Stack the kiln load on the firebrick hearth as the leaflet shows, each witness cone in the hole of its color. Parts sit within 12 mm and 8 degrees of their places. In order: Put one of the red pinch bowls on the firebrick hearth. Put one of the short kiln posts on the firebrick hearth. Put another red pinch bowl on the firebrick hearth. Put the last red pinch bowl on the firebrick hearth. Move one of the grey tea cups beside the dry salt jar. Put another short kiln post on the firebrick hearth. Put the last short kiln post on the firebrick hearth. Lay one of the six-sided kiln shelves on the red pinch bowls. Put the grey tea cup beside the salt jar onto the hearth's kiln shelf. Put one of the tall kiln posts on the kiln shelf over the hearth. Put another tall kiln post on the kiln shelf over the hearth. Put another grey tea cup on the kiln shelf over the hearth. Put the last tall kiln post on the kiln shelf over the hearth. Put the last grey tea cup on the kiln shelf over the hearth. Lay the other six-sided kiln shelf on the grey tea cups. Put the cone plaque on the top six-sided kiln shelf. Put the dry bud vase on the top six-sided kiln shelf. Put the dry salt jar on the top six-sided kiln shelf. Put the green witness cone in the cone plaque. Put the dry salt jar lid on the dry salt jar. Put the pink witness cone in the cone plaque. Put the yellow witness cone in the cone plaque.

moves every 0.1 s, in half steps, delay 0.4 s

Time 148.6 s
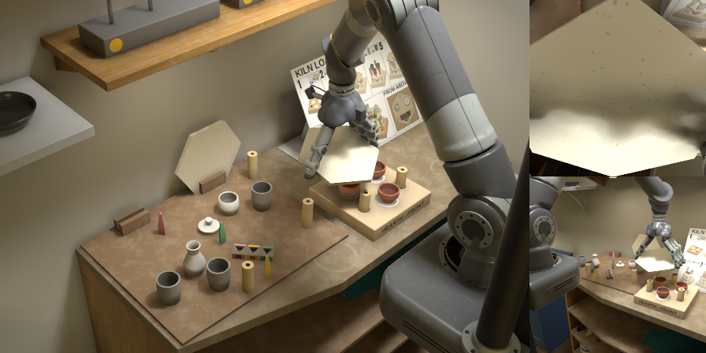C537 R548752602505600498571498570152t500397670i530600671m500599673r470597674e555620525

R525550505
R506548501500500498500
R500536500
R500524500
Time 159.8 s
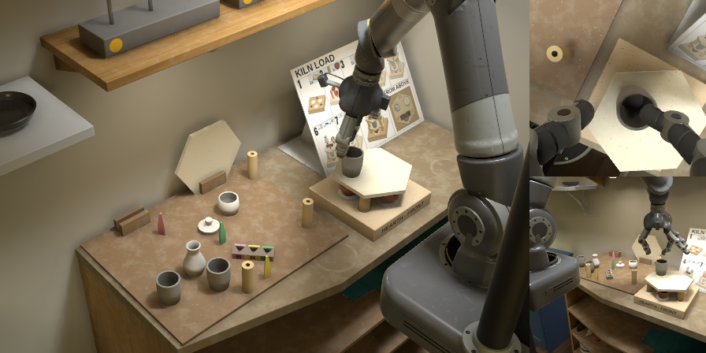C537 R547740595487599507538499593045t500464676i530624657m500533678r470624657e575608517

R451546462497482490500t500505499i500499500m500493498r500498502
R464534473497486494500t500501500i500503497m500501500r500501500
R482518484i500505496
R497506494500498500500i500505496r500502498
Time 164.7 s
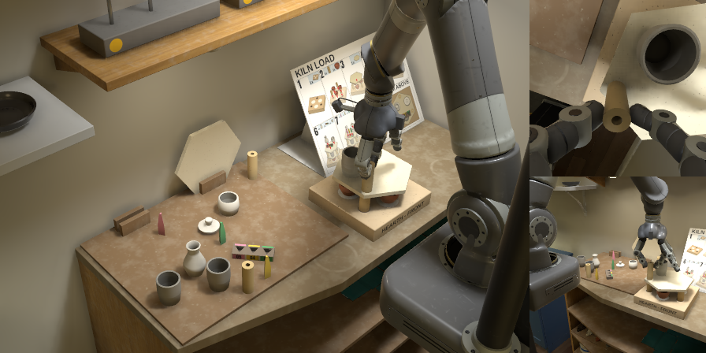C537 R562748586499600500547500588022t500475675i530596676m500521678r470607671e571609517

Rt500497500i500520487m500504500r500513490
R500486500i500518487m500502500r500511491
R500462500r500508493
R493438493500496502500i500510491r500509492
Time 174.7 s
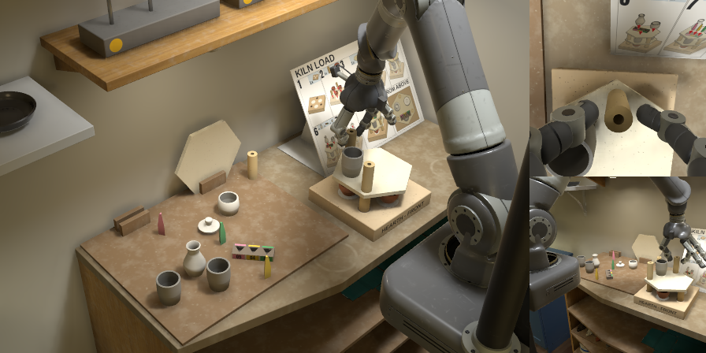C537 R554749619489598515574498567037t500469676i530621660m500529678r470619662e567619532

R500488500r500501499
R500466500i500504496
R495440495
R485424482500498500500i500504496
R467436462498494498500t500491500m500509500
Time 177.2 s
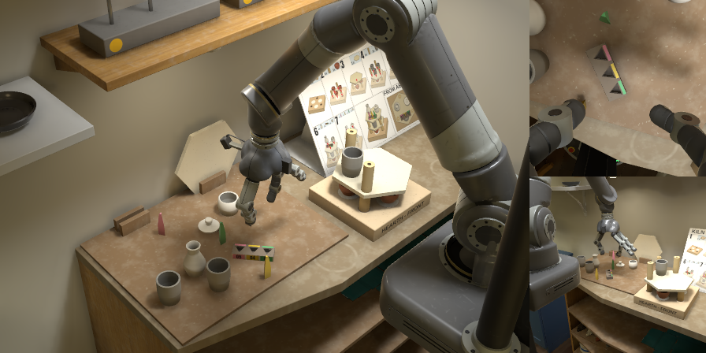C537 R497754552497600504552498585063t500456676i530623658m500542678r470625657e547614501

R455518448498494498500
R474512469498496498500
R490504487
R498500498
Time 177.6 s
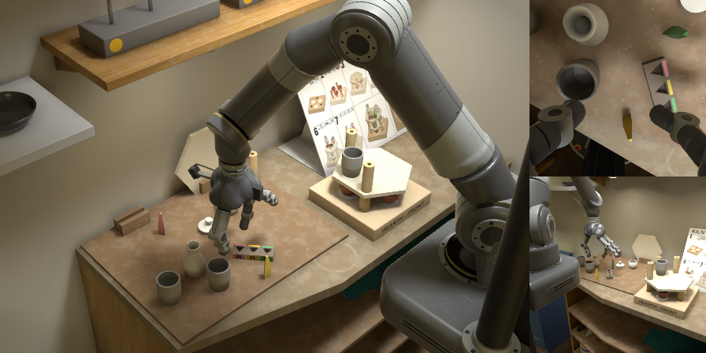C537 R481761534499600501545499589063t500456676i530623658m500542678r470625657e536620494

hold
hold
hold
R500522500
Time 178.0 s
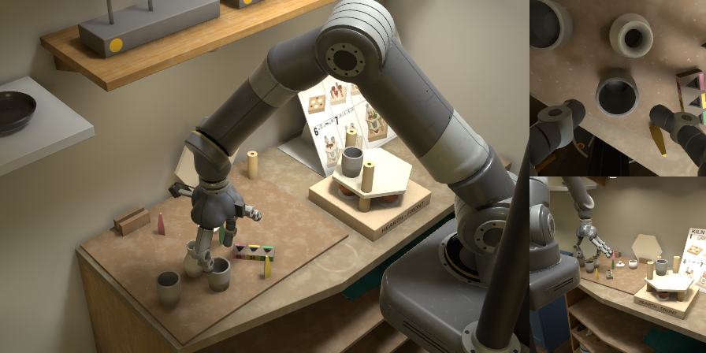C537 R476763528501600500543499590063t500456676i530623658m500542678r470625657e533622492

R500544500t500503500i500500499m500495500r500499501
R498552502t500502500i500501498m500498500r500501500
R500546502t500503500i500501499m500495500r500499501
R502528500t500503500i500504496r500500499
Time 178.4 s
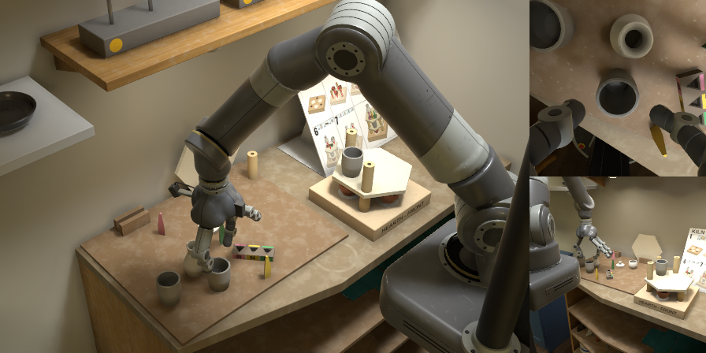C537 R475763528500600500543500590063t500456676i530623658m500542678r470625657e532623493

R500510500500500502500t500505500m500495500
R500502500t500505500m500495500r500502498
Rt500505500
Rt500501500
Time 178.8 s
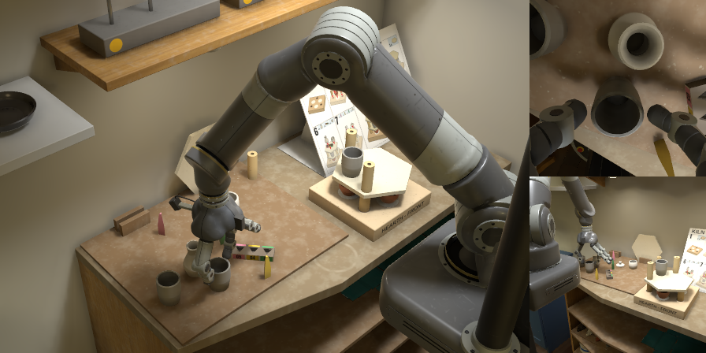C537 R475774528501600500543500590057t500458676i530620661m500539678r470624658e528628495

R500496500t500504499i500503497m500493498r500502498
R502482500t500507498i500499500m500488497r500498502
R502466500t500509498i500496503m500487497r500494505
R500458500t500509498i500495504r500493506
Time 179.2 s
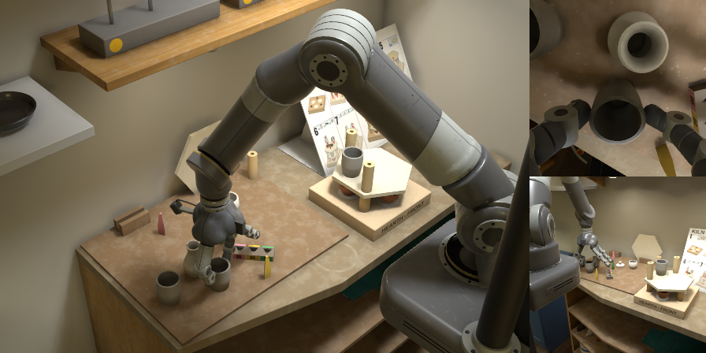C537 R475775528500600500543500590048t500462676i530619662m500534678r470621661e528628495

R500460500i500496503r500492506
R500476500i500497502m500488497r500494504
R500492500r500495503
Rr500495503
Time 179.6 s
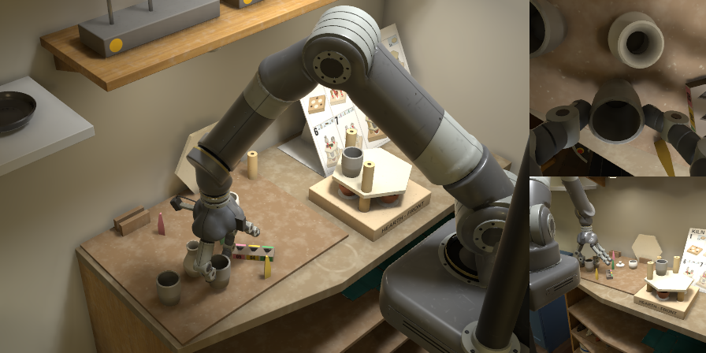C537 R475771528500600500543500590044t500464675i530614666m500531677r470618663e530626494

Ri500498501r500494503
R500496500i500497502r500494504
R500476500i500497502r500494503
R502452502
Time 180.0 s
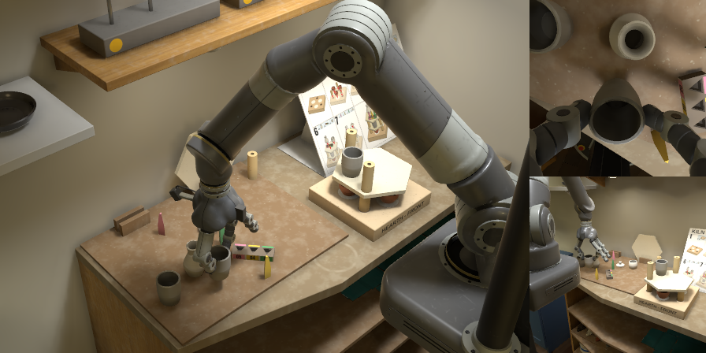C537 R475765528500600500543500590044t500464675i530609670m500531677r470608670e532623493

R509428509
R521416519r500497501
R542426539500498498500r500496502
R560444557
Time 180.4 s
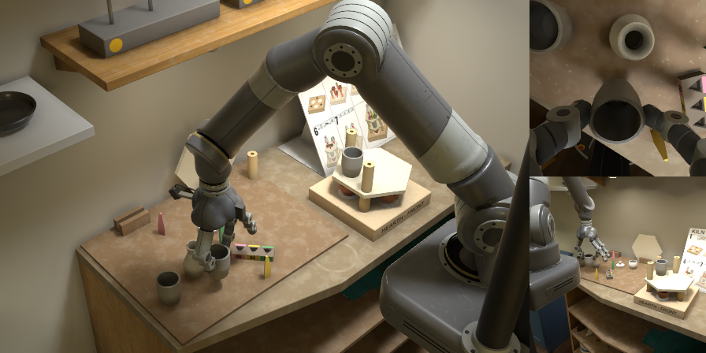C537 R475762528500600500543500590044t500464675i530606672m500531677r470601674e535621492

R572464567500498500500r500497501
R576476570500496500500
R578482570500496498500
R576484570500498498500
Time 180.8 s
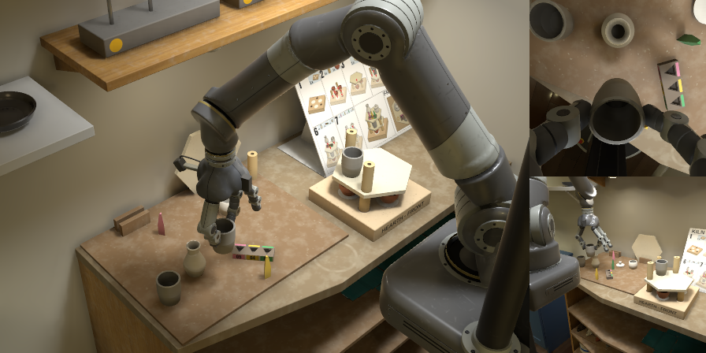C537 R482746534500600501543499591044t500464675i530605672m500531677r470597675e547613493

R576486570500498498500
R576484572500496500500
R578484570
R578484570500498498500
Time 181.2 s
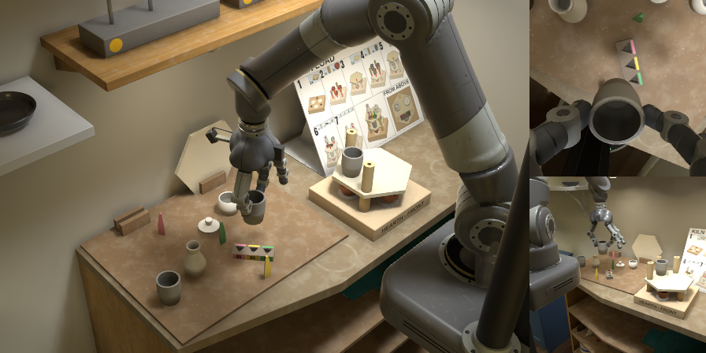C537 R496741548500600500540500591044t500464675i530605672m500531677r470595676e554609497

R576482570500496498500
R574482571
R576484570500498498500
R578484572502496498500
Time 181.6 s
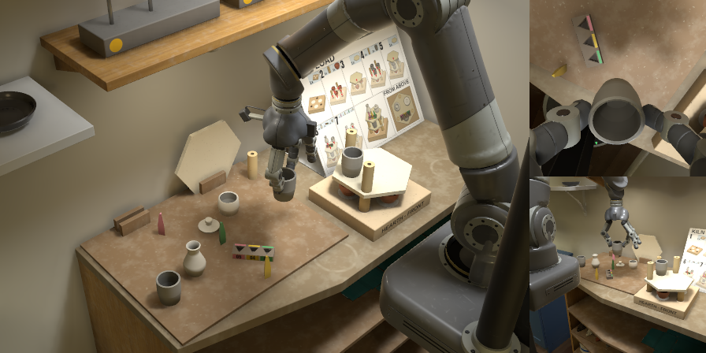C537 R513738564500600500538500592044t500464675i530605672m500531677r470595676e561608502

R576484572
R576484570500498500500
R578484570500498500500
R576484570502498500500
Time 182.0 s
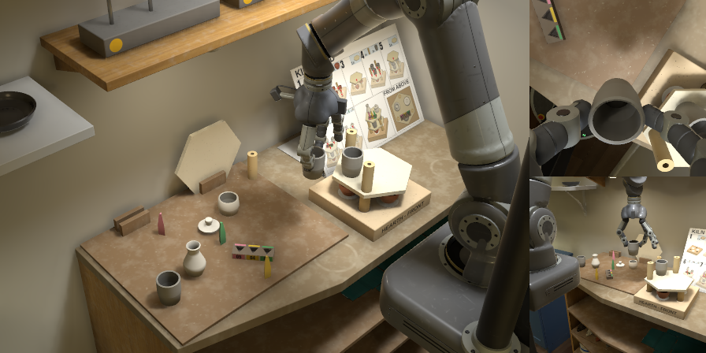C537 R530734579500600500536500593044t500464675i530605672m500531677r470595676e565607507

R576482570502496500500
R576486570
R576496570500498498500
R569514565500498498500
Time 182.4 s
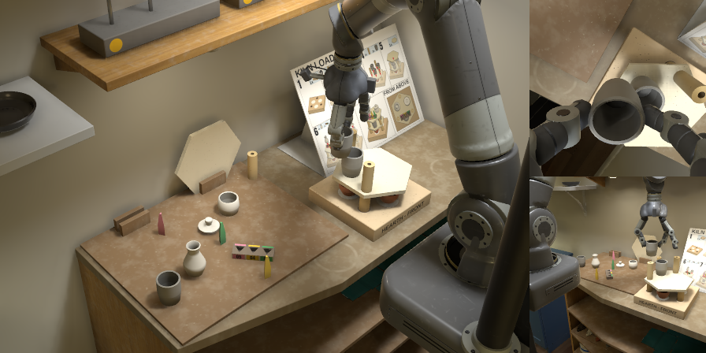C537 R547730595500600500534500594044t500464675i530605672m500531677r470595676e568609514

R551548548502498500500
R530580526502498500500
R512590511e483536541
R500582502e482532533
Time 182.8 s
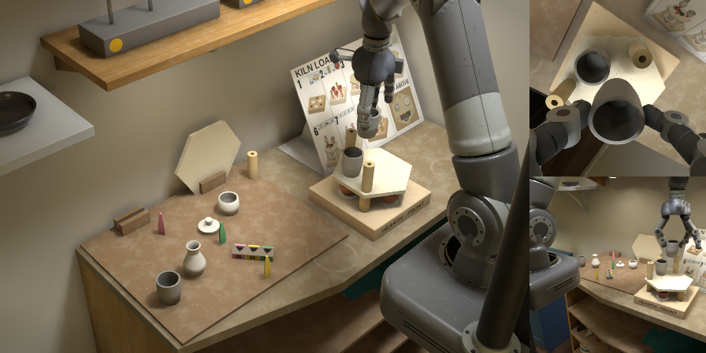C537 R566728613501600500532500595044t500464675i530605672m500531677r470595676e571614527

R498560498e489520522
R500536498t500506499m500491498e494512513
R500516498t500502500m500497500
R500502498t500499500m500501500
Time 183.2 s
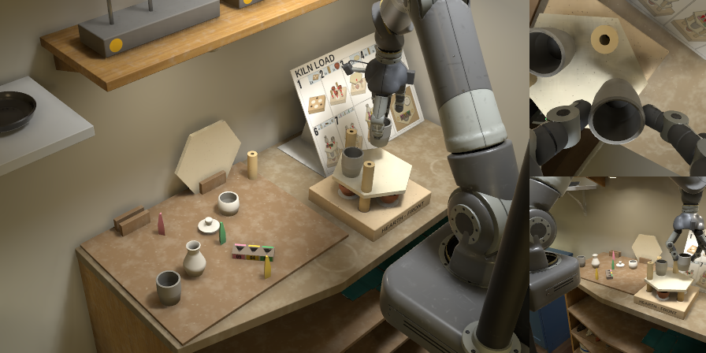C537 R572745619501600499531500595044t500464675i530605672m500531677r470595676e569622537

Rt500498500m500502500
R500500500t500497500m500503500
Rt500496500m500504500
Rt500492500i500509493m500508500r500514493
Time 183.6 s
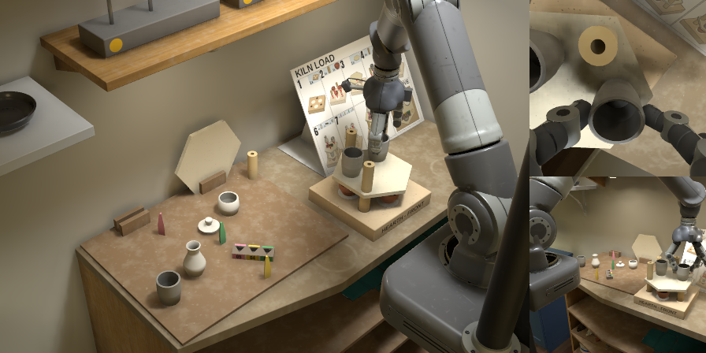C537 R571752618501600500531500595045t500464676i530605672m500532678r470595676e568624539

Rt500494500i500514490r500520489
Ri500515489m500505500r500520488
R500496500i500511491r500515489
R500474500r500511491
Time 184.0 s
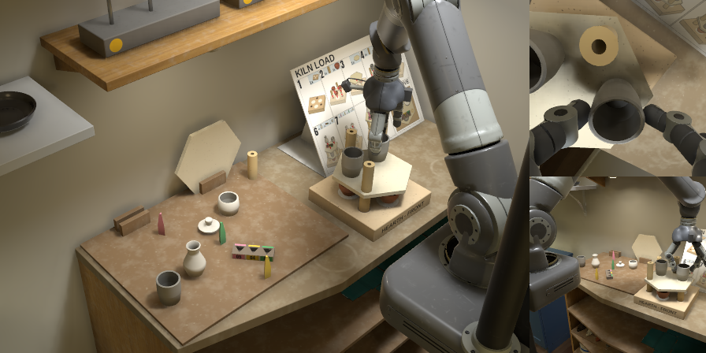C537 R571752618501600500531499595052t500460676i530605672m500536678r470595676e568624539

R496452497500500502500t500504500i500504496m500496500r500508493
R475440477503502504500t500512500m500488500
R452444456503504508500
R429460441503506510500t500502500m500498500
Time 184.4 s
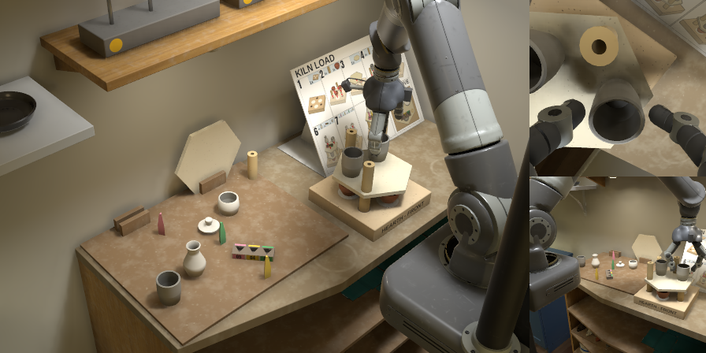C537 R571751618501600500531500595063t500456675i530621661m500542678r470619662e568623538

R420480432506506511500t500505499i500502498m500493498r500497503
R418490428506506511500t500501500i500505496m500499500r500501500
R418492428506508511500t500504499i500504497m500494499r500498501
R417494435506508513500t500502500i500505495m500500501r500501499
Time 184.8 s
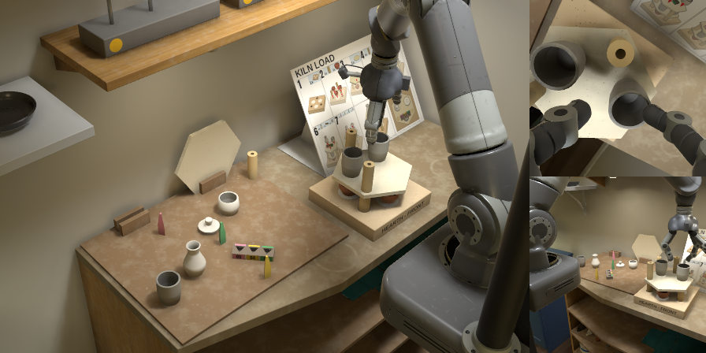C537 R564739612497600503533499594044t500465676i530620661m500532678r470624657e570614526

R412498443506508515500i500503497m500498500r500500499
R404508462506508517500t500505500i500498502m500493499r500501499
R399518487507510519500t500500501i500501499m500499500r500504497
R403530517509512521500t500503499i500498502m500496499r500503497
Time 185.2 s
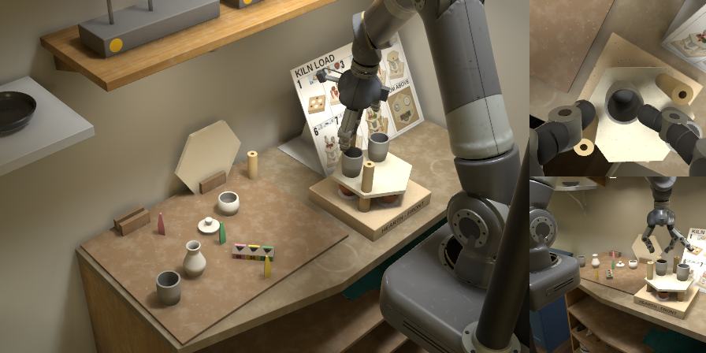C537 R546737596488599508538497592039t500467675i530622659m500529677r470622660e571608513

R413538542511510521500t500499500i500501499m500505501r500505496
R423540561511510519500i500504496
R431542572509510519500i500503497
R438544579509508519500t500499501i500503497
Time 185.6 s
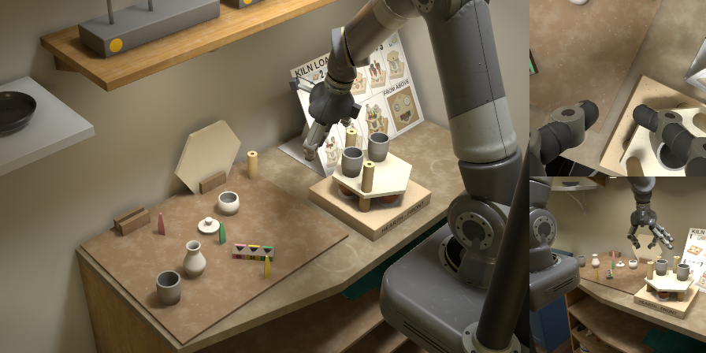C537 R524739590477596515545497589033t500469675i530623659m500525677r470621660e567609512

R447546584508508517500i500504496
R453544587508508515500
R457542584508508515500
R465536571508506513500
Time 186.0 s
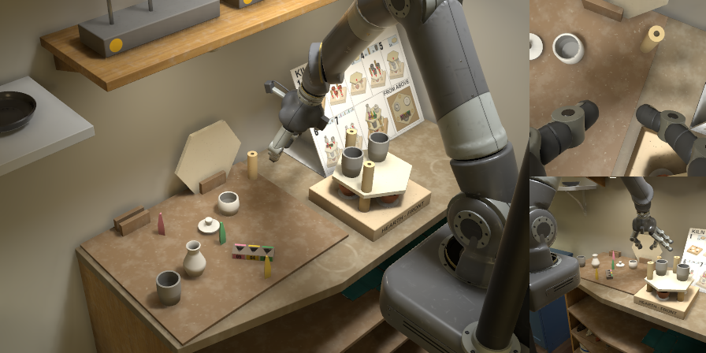C537 R507748603466591523552498585037t500469675i530622660m500529678r470624657e561617526

R477526556507506509500
R488512532i500503497
hold
hold
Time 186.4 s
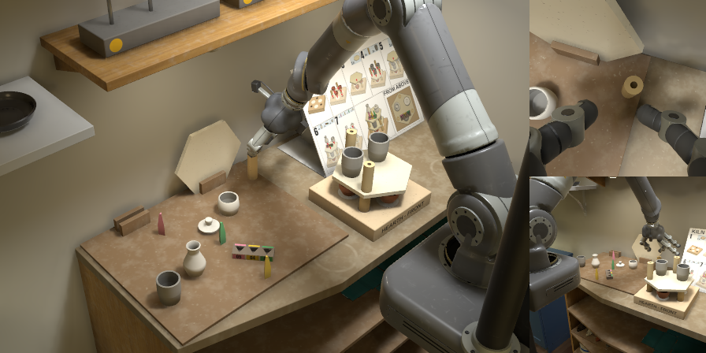C537 R497756619459587528556500583038t500468676i530622660m500529678r470625657e559627538

Ri500505496
hold
R500500502i500503497
R500512502t500502500m500498500
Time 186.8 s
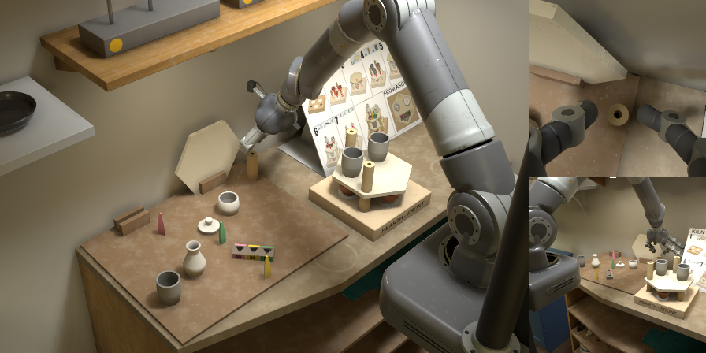C537 R494760626456584532558500581038t500468676i530621660m500529678r470625657e559632544

R500534502t500506498i500497503m500493498r500497503
R500548500t500502500i500500501m500498500r500499500
R500550500t500506498i500496503m500492498r500498502
R500538500t500503500i500501499m500498501r500501499
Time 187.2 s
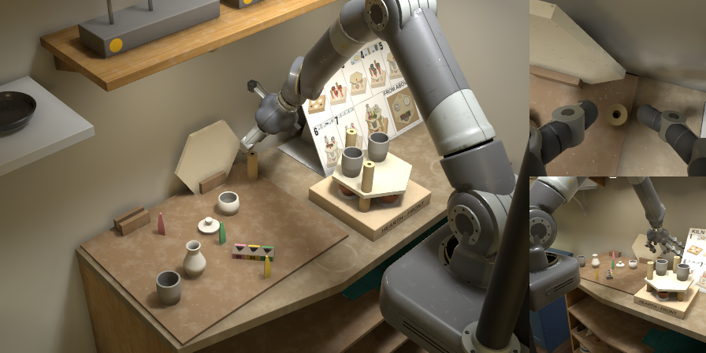C537 R494760627456584532559500581038t500468676i530625657m500529678r470625657e559632544

R500518500t500503501m500498501
R500504500t500502501m500498501
Rt500503501m500497501r500503497
R500500500t500502499i500502498m500497499
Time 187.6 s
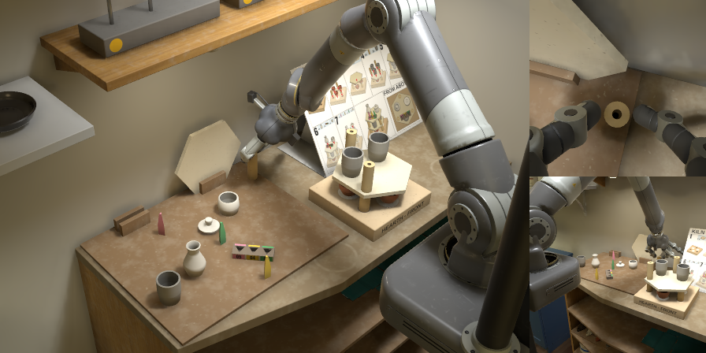C537 R494769627456584532558500581030t500472675i530623659m500525677r470621660e561637549

Rt500506498i500499501m500490497r500499500
R500490500t500510496i500495504m500484494r500496504
R500474500i500492507m500484494r500493505
R500460500t500511497i500491507m500484494r500493505
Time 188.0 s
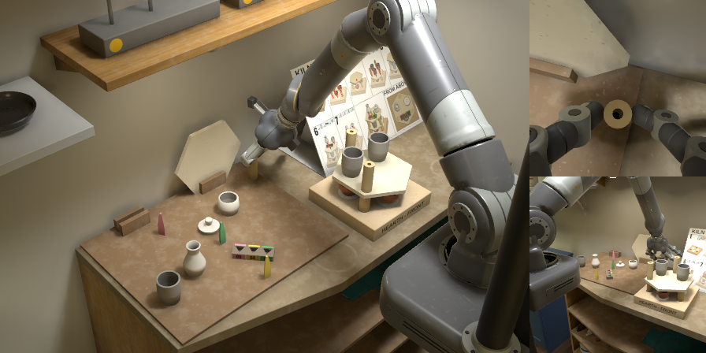C537 R494771627456584532558500581023t500475676i530623659m500522678r470622660e562639551

R502458500t500511497i500492506r500492506
R500468498i500492505r500492505
R500486500r500493504
Ri500495503r500496502
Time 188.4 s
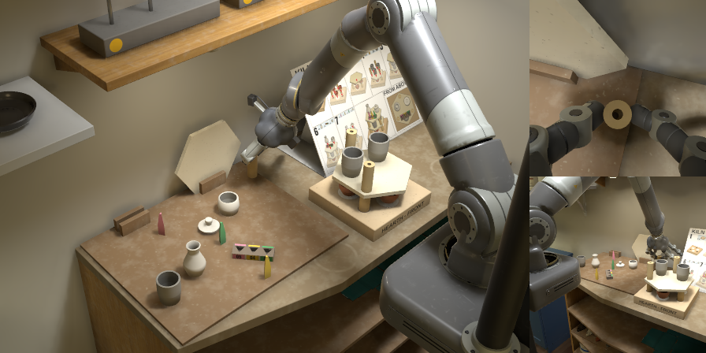C537 R494769627456584532559500581020t500476675i530618663m500520677r470616664e561637550

Ri500493504r500494503
R502500500r500493503
hold
Ri500497502r500494503
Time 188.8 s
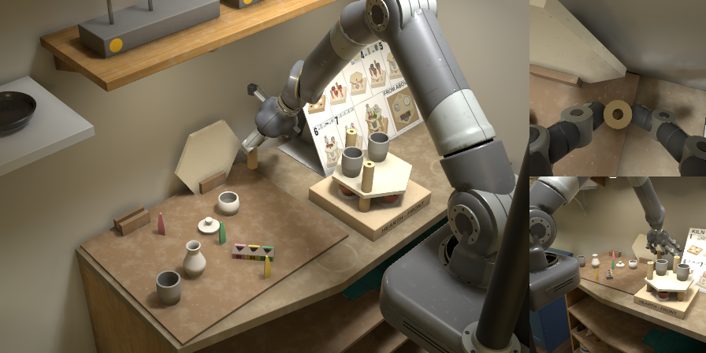C537 R494762627456584532558500581020t500477675i530607670m500520677r470606671e560633545

hold
R502500500
Ri500500499r500498501
hold
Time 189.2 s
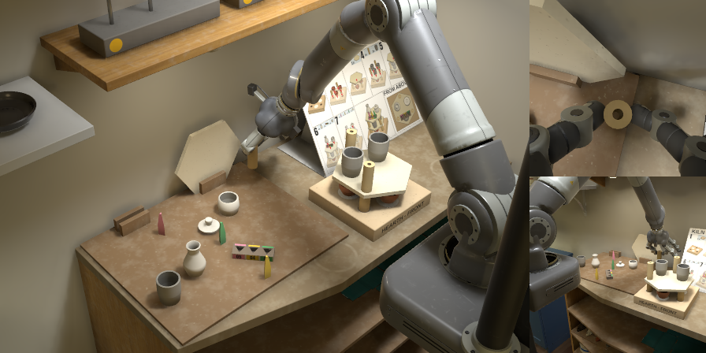C537 R494762627456584532558500581020t500477675i530601674m500520677r470599674e560633545

hold
R500474498i500496501
R504448497
R524428487
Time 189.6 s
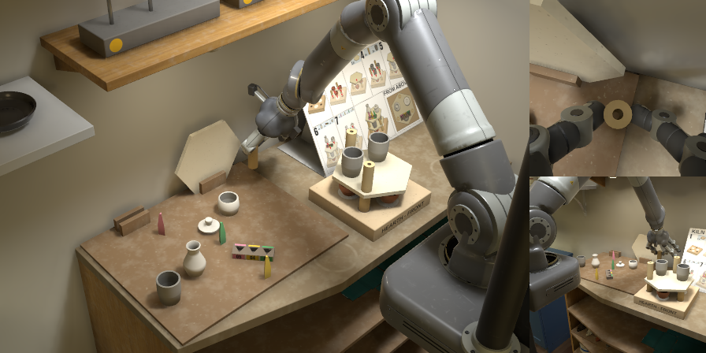C537 R494762627456584532558500581020t500477675i530599675m500520677r470595676e560633545

R549424477
R573432470
R586444462
R589452458498500500500
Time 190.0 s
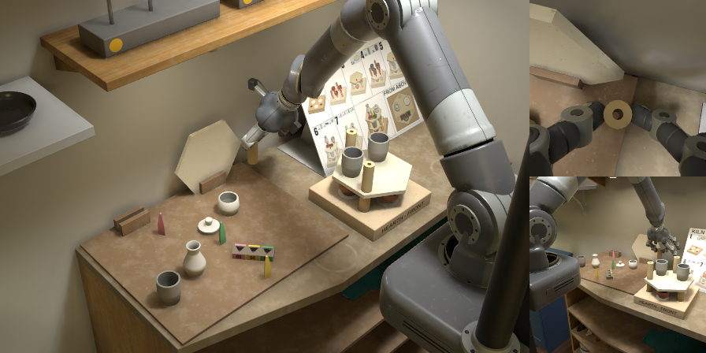C537 R494757627456584532559500581020t500477675i530596675m500520677r470595676e559630542

R591454457
R591454457
R591454459
R593454459498502500500
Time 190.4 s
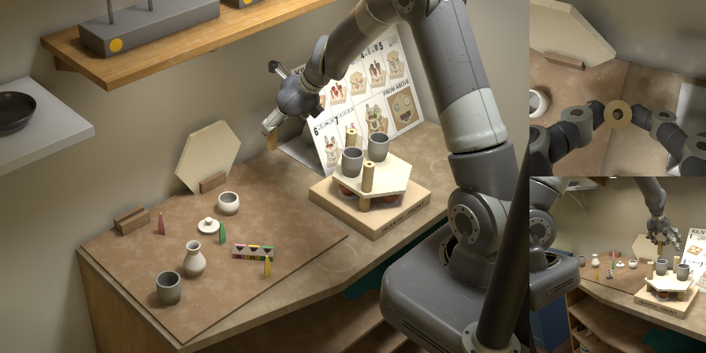C537 R509742620456584533559499581020t500477675i530595676m500520677r470595676e570618532

R594456461
R596460465
R599464469
R604468476500500498500
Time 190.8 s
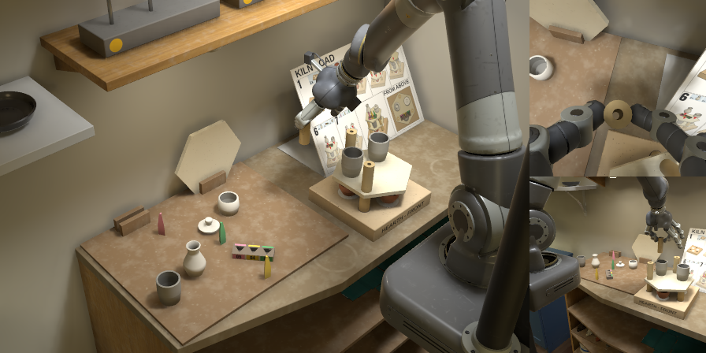C537 R531731610456584533559500581020t500477675i530595676m500520677r470595676e584606515

R607472484
R609486498498502498500
R609500512
R602522527
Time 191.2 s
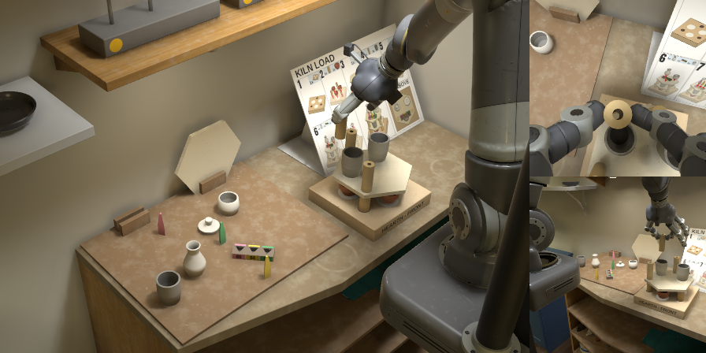C537 R552722603456583533560500580020t500477675i530595676m500520677r470595676e592601503

R591542532
R564570526500502500500
R538592515
R517596506
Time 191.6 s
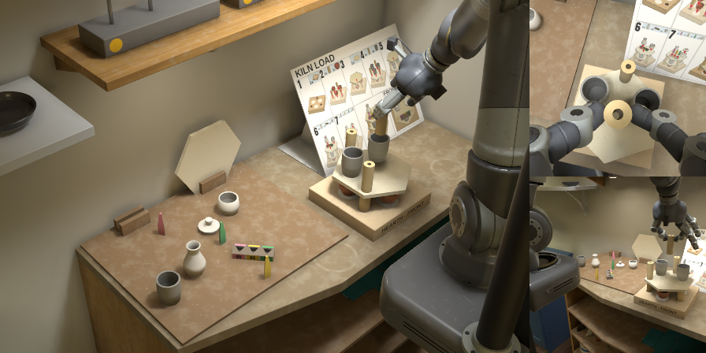C537 R575720603457584533561500579020t500477675i530595676m500520677r470595676e596602505

R504588499
R500564498
R500540498t500508498m500488496
R498516498t500503499m500496499
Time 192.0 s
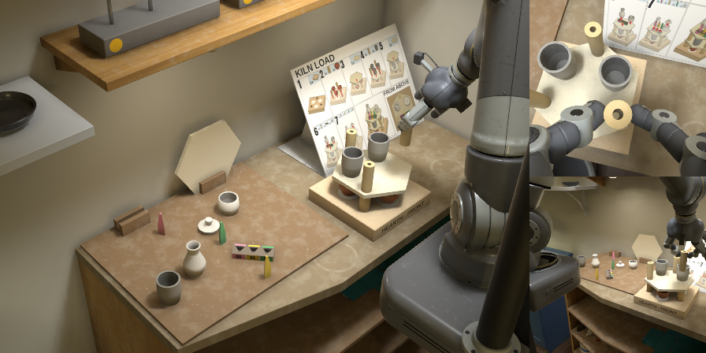C537 R588736608457584533561500579020t500477675i530595676m500520677r470595676e599608522

Rt500499500m500501500
Rt500498500m500502500
R500500500t500497500m500503500
Rt500496500m500504500
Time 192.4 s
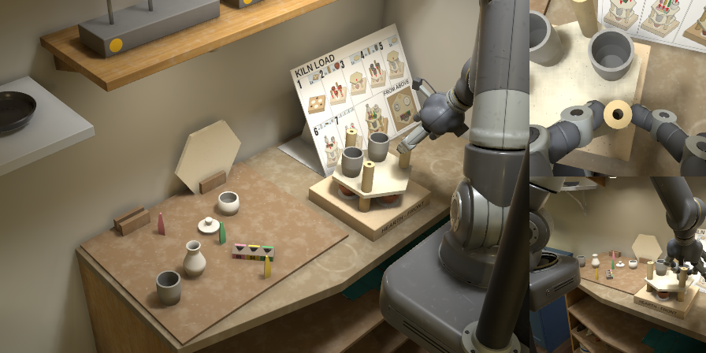C537 R588749608457584533561500579020t500477676i530595676m500520678r470595676e600612528

Rt500493500i500513493m500506500r500515492
Rt500495500i500520489r500517491
Rr500517490
R500496500i500516489r500515489
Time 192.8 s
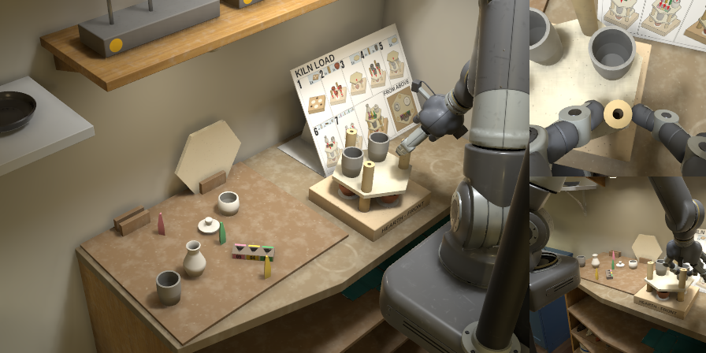C537 R588749608457584534561500579026t500474676i530595676m500524678r470595676e600611528

R500476500i500511492m500501500r500512490
R500452500i500508493r500510492
R496424497i500504496
R485412494498502498500t500496500i500502498m500504500
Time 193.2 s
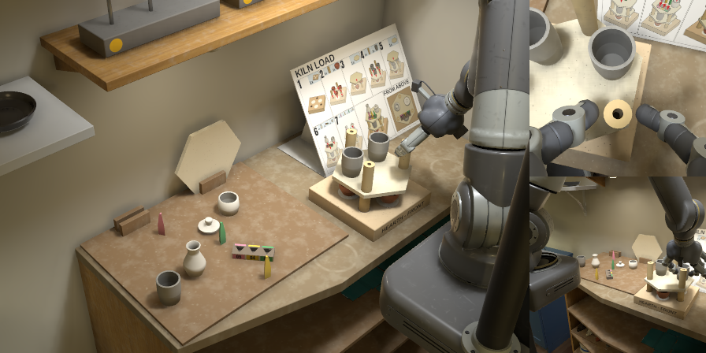C537 R588749608457584534561500579036t500469676i530614665m500529678r470612667e600611528

R457426482494506497500t500487500m500513500
R425454470491510495500t500487500
R406486462491512493500
R402510461489512493500
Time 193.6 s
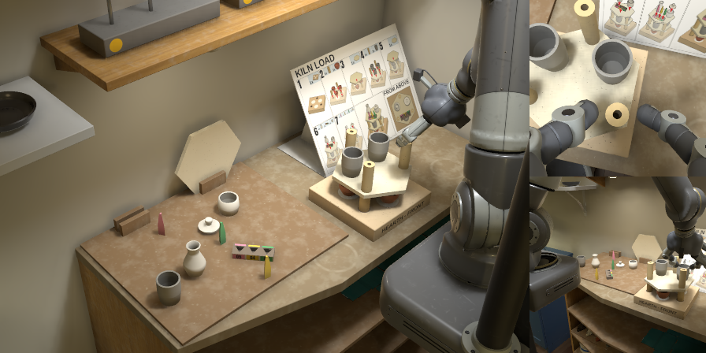C537 R588739608457584534562500579037t500469676i530623658m500529678r470624657e599608521

R402522461489514493500
R402524461489514493500
R402524459489514493500
R404524458489514493500
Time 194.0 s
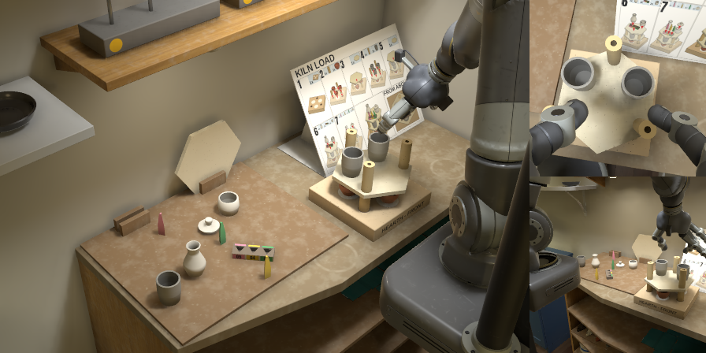C537 R574728602463587532567501574060t500457676i530625657m500541678r470625657e594602506

R404524458489514493500
R405522456489512495500
R407524454489512495500
R408524450491514495500
